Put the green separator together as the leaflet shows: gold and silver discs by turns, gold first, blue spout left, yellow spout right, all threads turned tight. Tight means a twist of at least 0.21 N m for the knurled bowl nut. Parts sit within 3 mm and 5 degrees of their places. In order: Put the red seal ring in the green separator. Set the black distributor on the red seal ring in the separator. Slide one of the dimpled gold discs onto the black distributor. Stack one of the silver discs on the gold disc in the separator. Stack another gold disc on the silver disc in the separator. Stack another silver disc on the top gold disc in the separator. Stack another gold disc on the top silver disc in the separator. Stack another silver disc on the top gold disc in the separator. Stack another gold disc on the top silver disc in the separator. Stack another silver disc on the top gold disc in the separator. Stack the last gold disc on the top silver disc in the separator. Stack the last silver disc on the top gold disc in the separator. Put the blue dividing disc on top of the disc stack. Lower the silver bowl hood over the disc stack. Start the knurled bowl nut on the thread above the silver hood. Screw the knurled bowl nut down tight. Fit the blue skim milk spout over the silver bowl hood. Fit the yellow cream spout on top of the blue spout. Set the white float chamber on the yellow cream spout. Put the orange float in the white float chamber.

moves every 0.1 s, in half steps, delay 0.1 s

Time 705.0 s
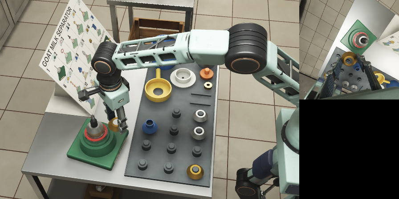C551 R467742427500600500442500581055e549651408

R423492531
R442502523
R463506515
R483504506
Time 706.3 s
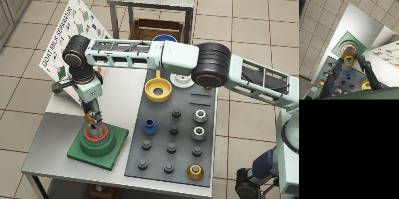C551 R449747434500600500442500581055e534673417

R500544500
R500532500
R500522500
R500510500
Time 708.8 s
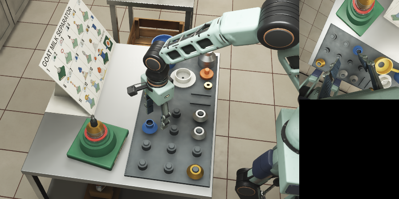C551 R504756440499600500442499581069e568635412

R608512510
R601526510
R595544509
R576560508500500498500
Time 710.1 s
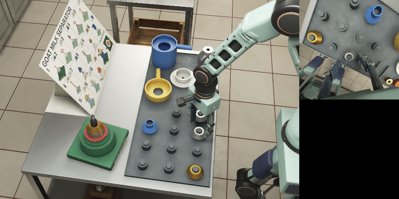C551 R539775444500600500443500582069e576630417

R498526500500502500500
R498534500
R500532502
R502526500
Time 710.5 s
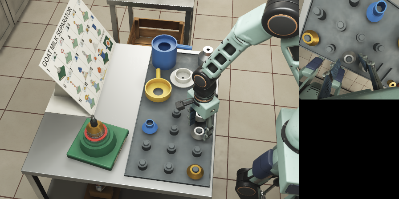C551 R539781444500600500443500582069e572633419

R500518500
hold
hold
hold
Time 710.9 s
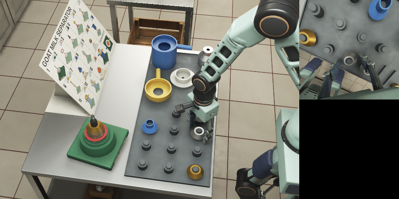C551 R539784444500600500443500582069e568635421

R500500500500500500483
hold
hold
hold
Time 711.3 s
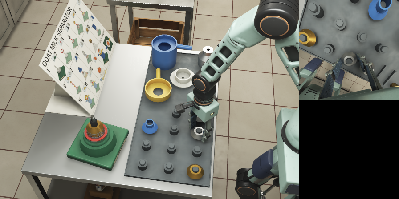C551 R539784444500600500443500582055e568635421

hold
hold
R500500500500500500495
hold
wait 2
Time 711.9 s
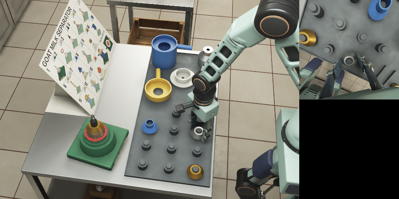C551 R539784444500600500443500582055e568635421

hold
R498476500
R492452500
R466440494e531482468
R432438492e513492468
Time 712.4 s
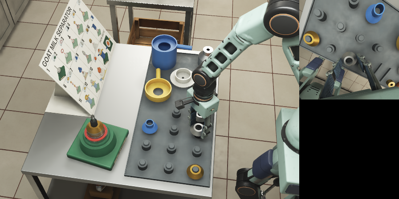C551 R537777444500600500443500582055e573632419

R411444491e494502475
R403450491500498500500e481510482
R401454490
R400454488
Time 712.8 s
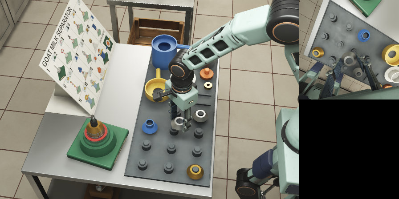C551 R518765442501600500443500582055e572632413

R400454488
R398452488
R401452490
R399452490
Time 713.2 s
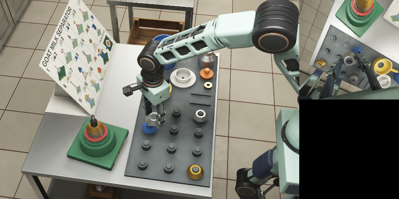C551 R496754439501600500442500582055e565637411

R401454492
R399454490
R398456488e443554502
R399460490500498502500e437566505
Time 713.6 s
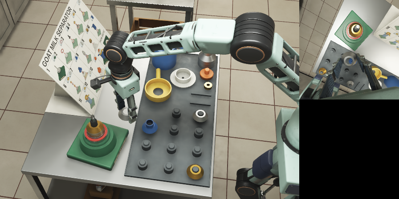C551 R473743437501600500442500582055e554645411

R401476492e434578515
R405492491
R428504493499500502500
R454506497
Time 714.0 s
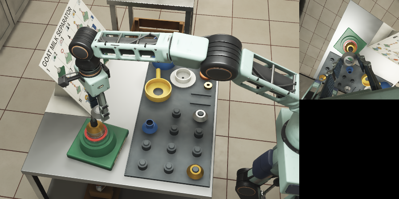C551 R453739434501600501442500581055e540663414

R479502499
R494502500
hold
hold
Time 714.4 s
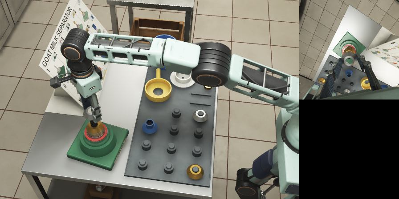C551 R449739434500600500442500581055e535672417

hold
R500518500
R500538498
R498554499
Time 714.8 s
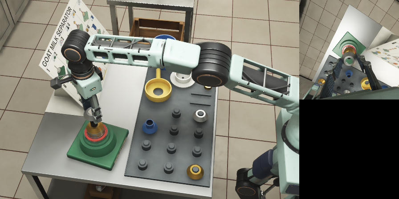C551 R449742434500600500442500581055e535671416

R498558500
R500552500
R500542500
R500530500
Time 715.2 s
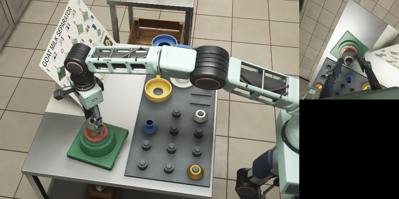C551 R449754434500600500442500581055e534673416

R500522500
hold
R500502500
hold
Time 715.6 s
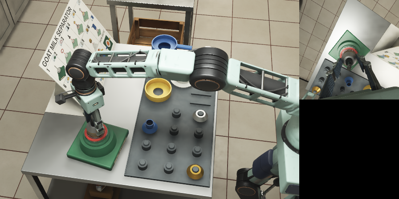C551 R449758434500600500442500581055e533674415

hold
R500500500500500500511
hold
hold
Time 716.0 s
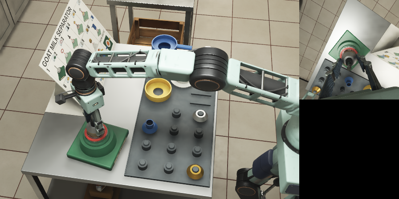C551 R449758434500600500442500581062e533675415

hold
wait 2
R505480505
R515462511
R543464522
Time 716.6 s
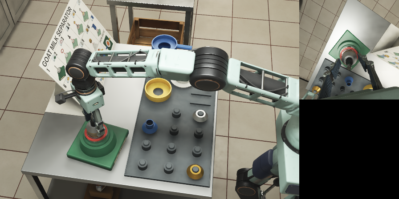C551 R449756434500600500442500581066e534673415

R569480528500500500503
R588500505500500500503e553416474
R593518475500500498503
R592528456
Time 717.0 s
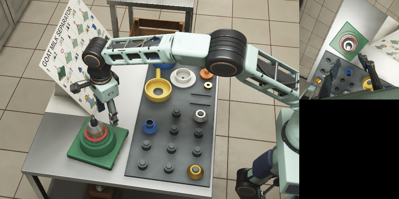C551 R462752438499600500442500581069e543657413

R594530454
R596530455
R594532454
R594532454
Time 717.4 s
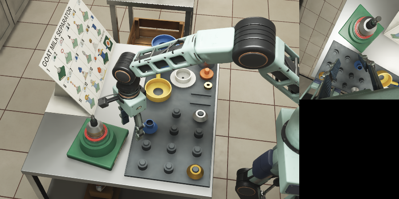C551 R483758429499600500442500581069e556644406

R592532456
R592532456
R592530454e542476479
R592530454
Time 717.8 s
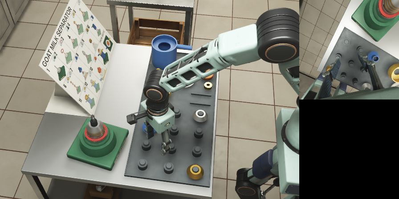C551 R503766419499600500442500581069e567636403

R592532456
R586530458500502498500
R579526462
R559518471
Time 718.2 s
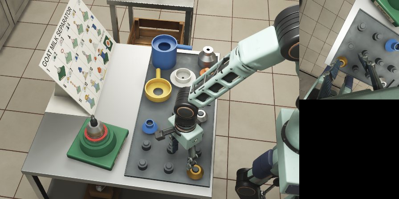C551 R523772409500600500442500582069e575632400

R537512483
R516506492
hold
hold
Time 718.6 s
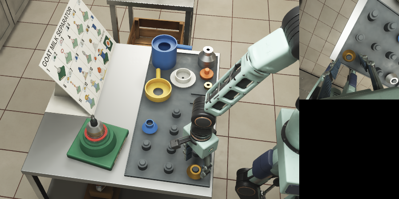C551 R532775405500600500442500582069e578631399

R500500500500500500500
hold
hold
hold
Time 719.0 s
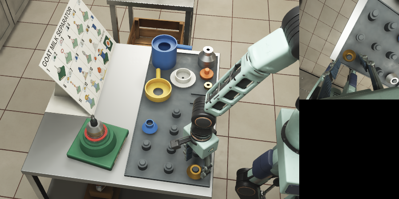C551 R533775405500600500442500582069e578631399

R500512500
R500526500
R500534500
R500534500
